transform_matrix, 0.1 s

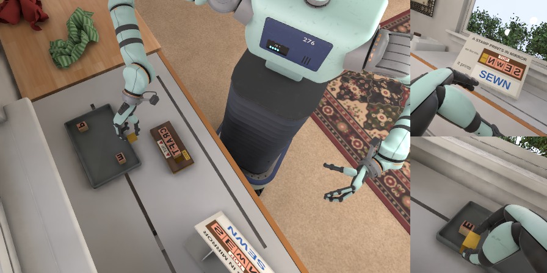R 499 -324 858, 23 36 -91, 88 -47 4, 14, tips 13 20 104, 13 57 105, 5 37 56. L 329 273 882, 33 -87 -36, -94 -33 -9, 81, tips 13 10 103, 18 -89 104, 3 -89 105. Base. Camera 731 44 1673, -39 -18 -90, -50 87 4
right matrix: 0.410 0.884 0.226 0.499 0.809 -0.467 0.358 -0.324 0.422 0.036 -0.906 0.858; gripper: 0.014; thumb: 0.013 0.020 0.104; index: 0.013 0.057 0.105; middle: 0.005 0.037 0.056
left matrix: 0.042 -0.942 0.334 0.329 -0.367 -0.326 -0.872 0.273 0.929 -0.086 -0.359 0.882; gripper: 0.081; thumb: 0.013 0.010 0.103; index: 0.018 -0.089 0.104; middle: 0.003 -0.089 0.105
base: 0.000 0.000 0.000

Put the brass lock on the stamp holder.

right matrix: 0.418 0.880 0.228 0.490 0.805 -0.475 0.356 -0.276 0.422 0.035 -0.906 0.859; gripper: 0.000; thumb: 0.014 0.024 0.103; index: 0.014 0.053 0.104; middle: 0.005 0.037 0.057
left matrix: 0.042 -0.942 0.334 0.329 -0.365 -0.326 -0.872 0.273 0.930 -0.086 -0.358 0.882
